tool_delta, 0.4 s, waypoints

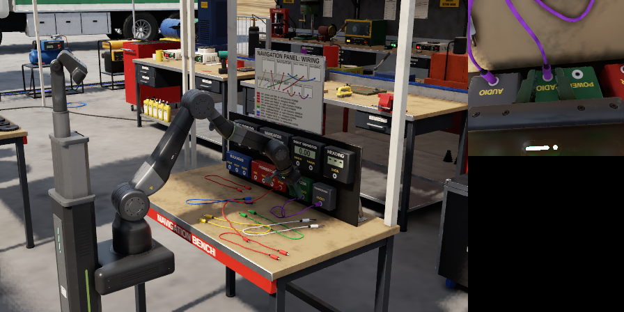R 257 797 2211, 40 87 29, -58 0 81, 28. Base. Camera 878, 0 28 96, 100 0 0

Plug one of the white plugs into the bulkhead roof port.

R538465444507500512500 B500500500
